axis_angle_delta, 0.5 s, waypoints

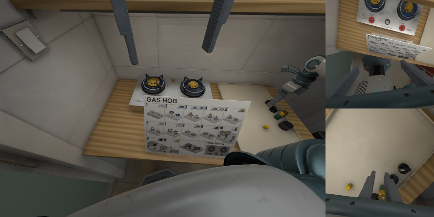R 346 -770 74, 0 1 -100, 20 -98 -1, 27. L 309 -95 495, 0 -1 -100, 0 -100 1, 128. Base. Camera 124 -24 585, 58 -16 -80, -27 -96 0

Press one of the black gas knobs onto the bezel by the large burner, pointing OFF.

right position: -1.6 -6.2 -1.3; rotation: -0.08 0.01 -1.00 10.7
left position: 0.0 0.0 0.0
base: 0.0 0.0 0.0
